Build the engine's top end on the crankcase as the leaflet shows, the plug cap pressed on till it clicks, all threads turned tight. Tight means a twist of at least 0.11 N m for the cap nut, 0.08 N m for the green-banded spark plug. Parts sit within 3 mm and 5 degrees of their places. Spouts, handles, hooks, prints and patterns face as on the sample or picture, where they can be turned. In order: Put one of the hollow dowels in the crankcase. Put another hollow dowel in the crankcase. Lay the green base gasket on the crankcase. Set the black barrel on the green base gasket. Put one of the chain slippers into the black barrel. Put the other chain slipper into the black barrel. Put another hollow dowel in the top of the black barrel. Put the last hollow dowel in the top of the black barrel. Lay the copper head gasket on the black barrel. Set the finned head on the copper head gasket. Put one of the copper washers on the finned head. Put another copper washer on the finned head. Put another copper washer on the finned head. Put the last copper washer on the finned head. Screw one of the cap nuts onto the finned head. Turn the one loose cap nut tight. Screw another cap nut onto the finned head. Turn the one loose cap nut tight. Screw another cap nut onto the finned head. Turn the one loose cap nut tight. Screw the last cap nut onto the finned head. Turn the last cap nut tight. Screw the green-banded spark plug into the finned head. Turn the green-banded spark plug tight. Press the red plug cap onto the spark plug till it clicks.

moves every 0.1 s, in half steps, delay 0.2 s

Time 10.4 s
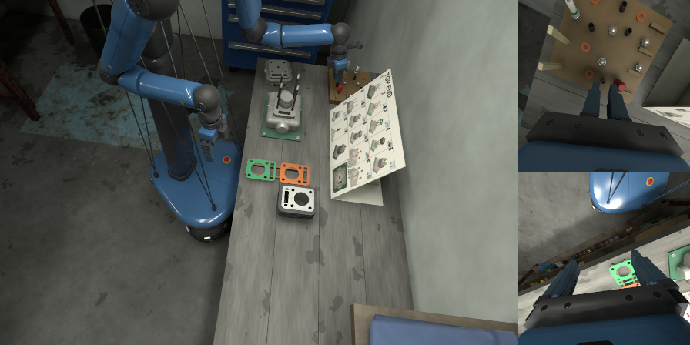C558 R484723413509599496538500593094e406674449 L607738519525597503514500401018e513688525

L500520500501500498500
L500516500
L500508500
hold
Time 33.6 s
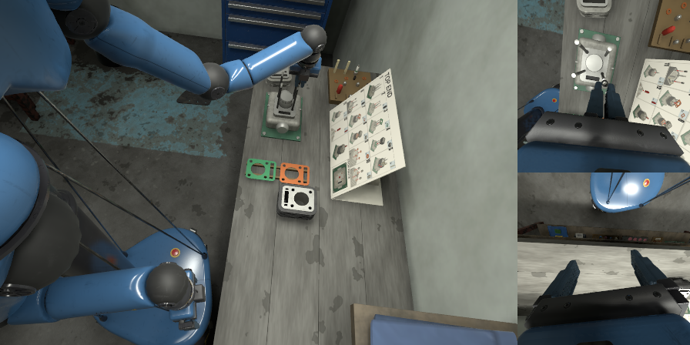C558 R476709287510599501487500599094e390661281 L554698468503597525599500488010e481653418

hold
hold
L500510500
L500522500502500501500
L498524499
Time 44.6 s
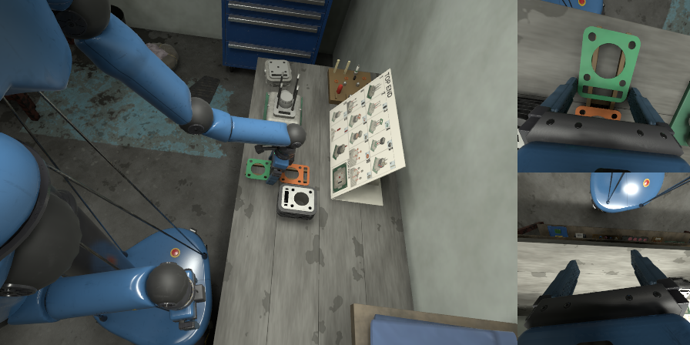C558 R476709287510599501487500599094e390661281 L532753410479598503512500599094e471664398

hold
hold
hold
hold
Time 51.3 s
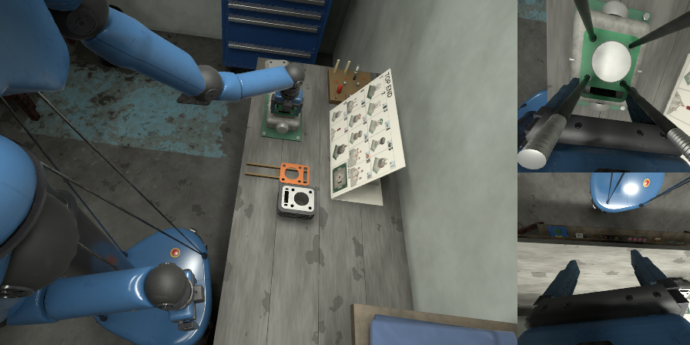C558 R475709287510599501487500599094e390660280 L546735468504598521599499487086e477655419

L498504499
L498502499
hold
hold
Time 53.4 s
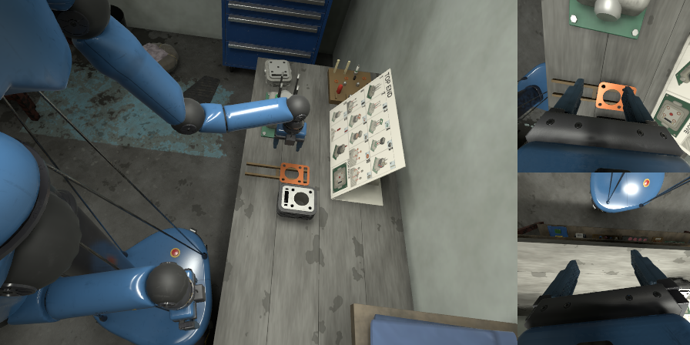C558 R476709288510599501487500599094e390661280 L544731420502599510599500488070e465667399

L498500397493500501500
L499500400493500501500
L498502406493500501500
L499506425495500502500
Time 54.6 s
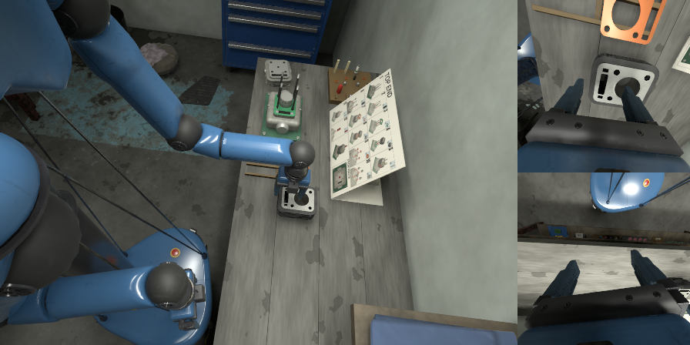C558 R476709288510599501487500599094e390661281 L543733376500600500599500488070e464668387

hold
L502518501
L502536501
L500538500
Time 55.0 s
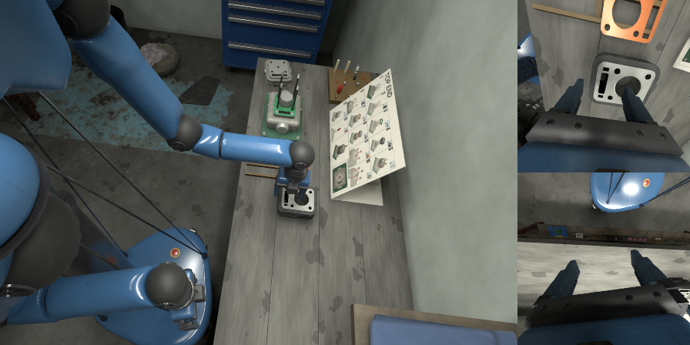C558 R476709287510599501487500599094e390661281 L543733376500600500599500488070e464668386

L500532500
L500524500
L500516500
hold
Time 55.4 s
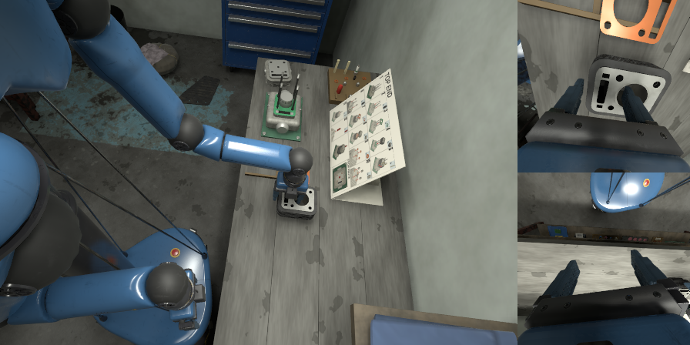C558 R476709287510599501487500599094e390661281 L544741376500600500599500488070e466667386

hold
L497500501500500500476
hold
L500500500
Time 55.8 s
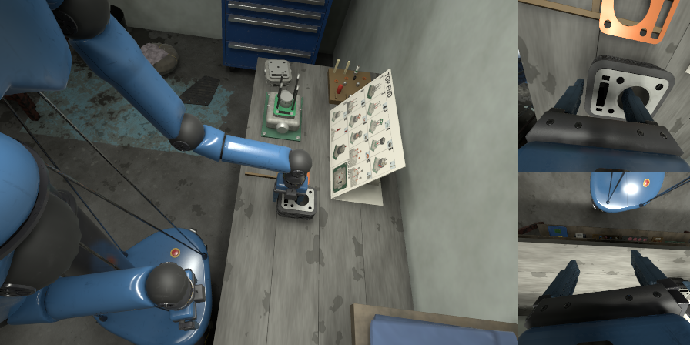C558 R476709287510599501487500599094e390661281 L544743376500600500599500488070e466667386

hold
hold
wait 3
L502476505500496500500
L503452515500490500500
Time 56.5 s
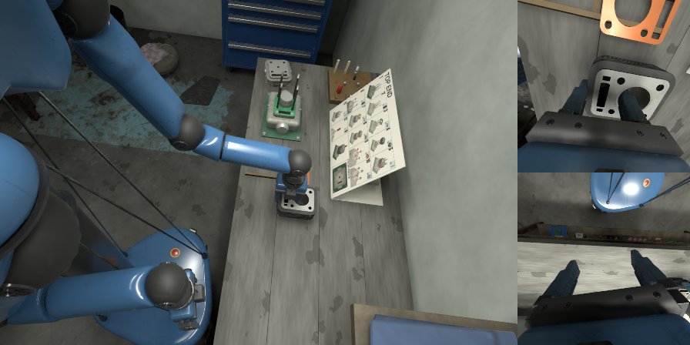C558 R475709288510599501487500599094e390661281 L543743376500600500599500488055e466667386

L515430535500480496500
L515414556501470494500
L515416569501466494500
L516424572500466496500
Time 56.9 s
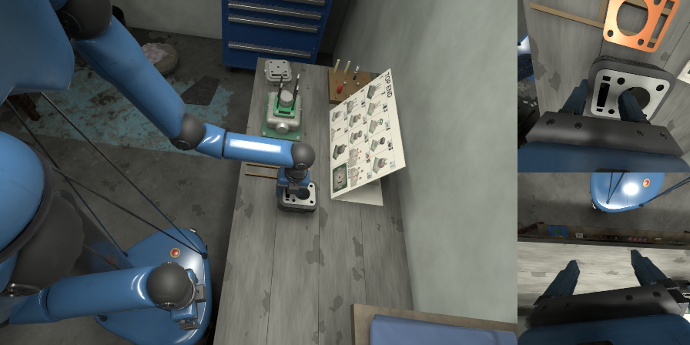C558 R476710287510600501487500599094e390661281 L544736380498600500600502496055e466667388

L516430572500468496500
L518432573501470494500
L517432575501472494500
L515432574502472496500
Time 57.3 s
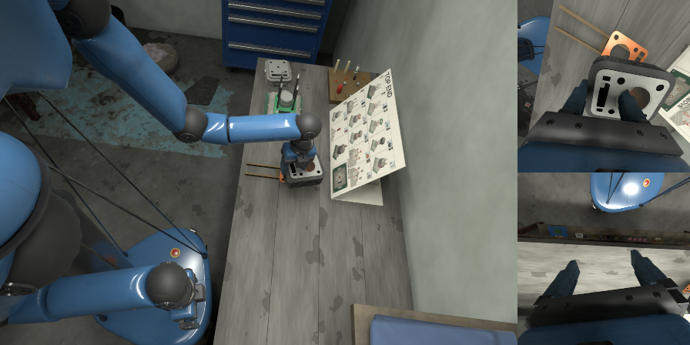C558 R476709288510599501487500599094e390661281 L547722396498600500598502522055e468666393

L513432573502472496500
L512434575503472495500
L513436577503470495500
L513438577502470496500
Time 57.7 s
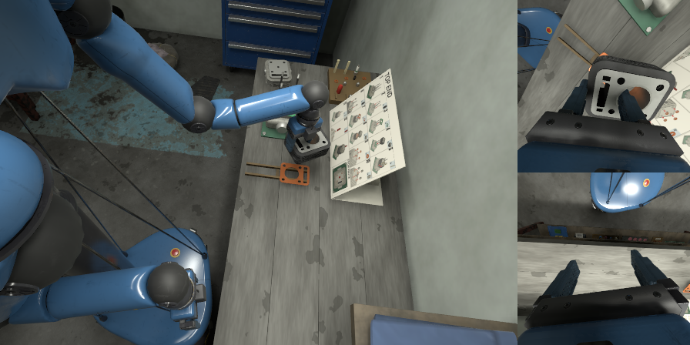C558 R476709288510599501487500599094e390661281 L550709412498600499590502543055e473663399

L513440577502470496500
L515442578503470495500
L514446580504470497500
L513448582504468497500
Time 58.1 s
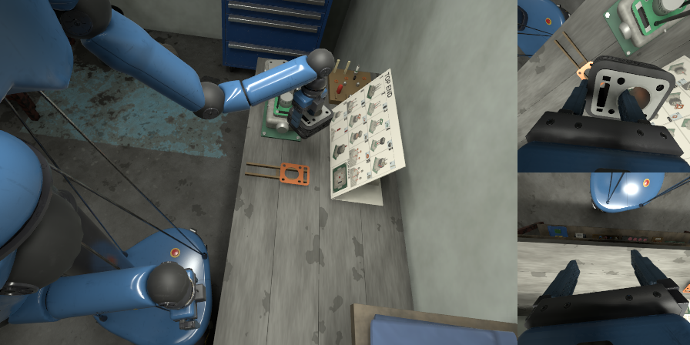C558 R476709288510599501487500599094e390661281 L553698429498600499578502563055e480657407

L512454584505466496500
L513458586505466496500
L513464586504464497500
L514470585504462497500
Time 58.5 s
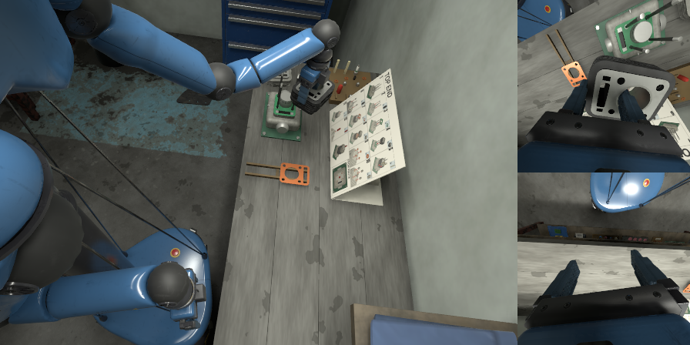C558 R476709288510599501487500599094e390661281 L557689448499600499560502580055e486649417

L514480580504462497500
L513488573505462496500
L511492556506468497500
L506494540505476498500
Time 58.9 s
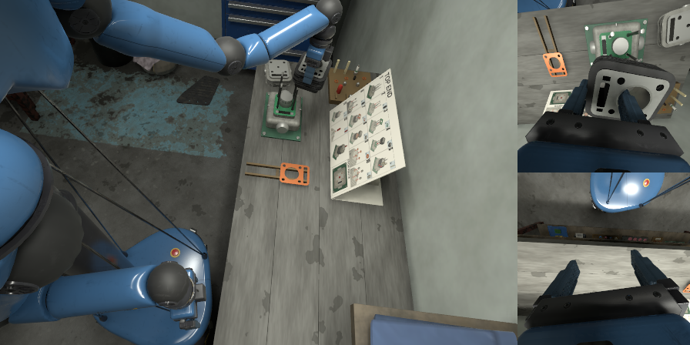C558 R476709288510599501487500599094e390661281 L560686467499600498534503594055e492637428

L504492522505484498500
L502490513505490498500
L503490506505494498500
L501490503
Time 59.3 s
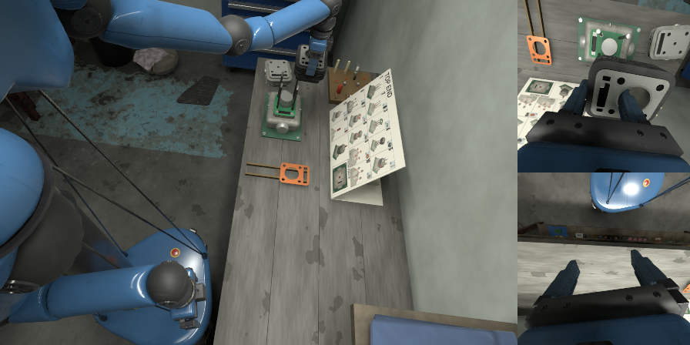C558 R476709288510599501487500599094e390661281 L562688477499600498515502599055e494628434

L499488502
hold
hold
L499486497505500498500
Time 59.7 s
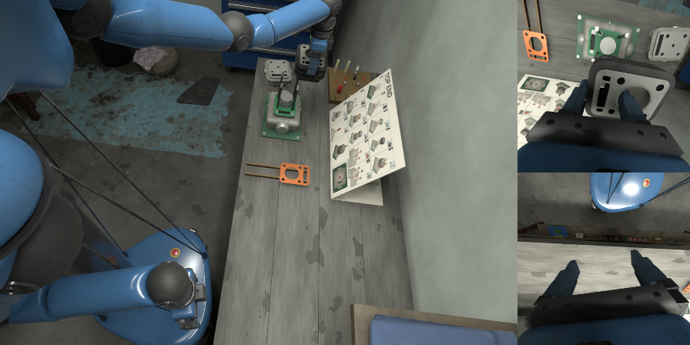C558 R476709288510599501487500599094e390661280 L563688478500600499512501599055e495626435

hold
hold
hold
hold
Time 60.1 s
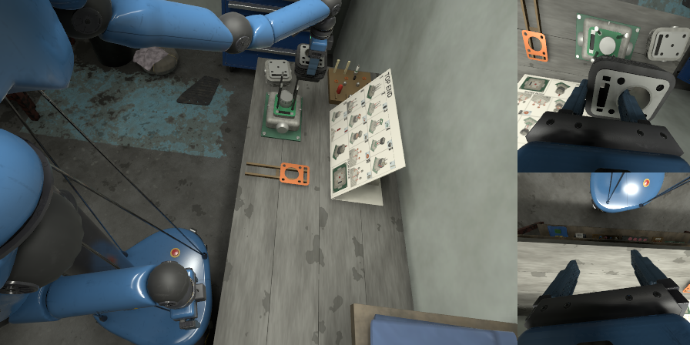C558 R476709288510599501487500599094e390661281 L563688478500600499512501599055e495627435

hold
L498484499
hold
L498484499507500499500
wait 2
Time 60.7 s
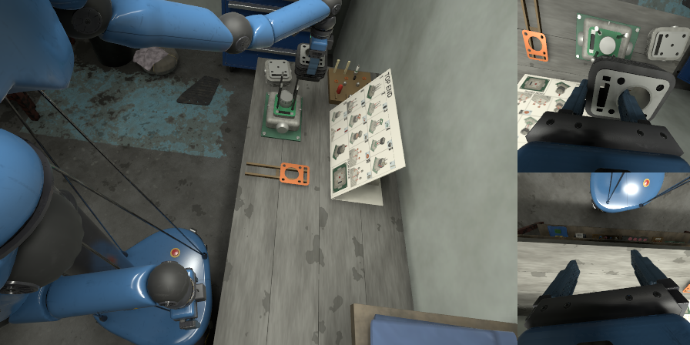C558 R476709288510599501487500599094e390661281 L563688478500600499512501599055e495627435

L480490487503500499500
L459492476
L444496465
L442494464
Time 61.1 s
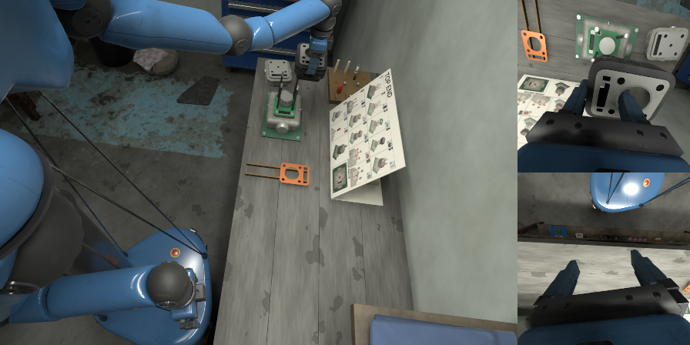C558 R476709288510600501487500599094e390661281 L562687477500600500512500599055e493630434

L444496465503498499500
L451498469
L470504479
L489510492
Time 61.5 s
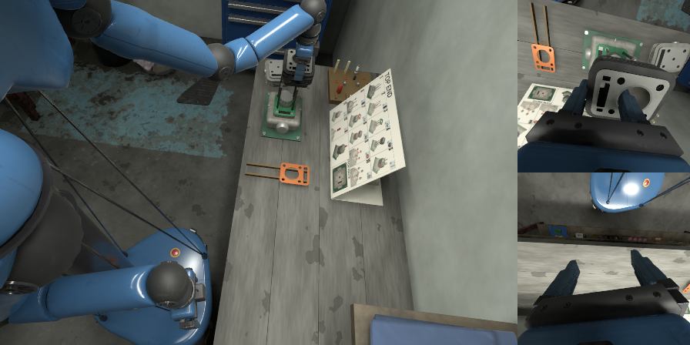C558 R476709288510599501487500599094e390661280 L550689470500600500511500599055e483646428

L500510500
L500506500
L498498499
L496490498505500498500
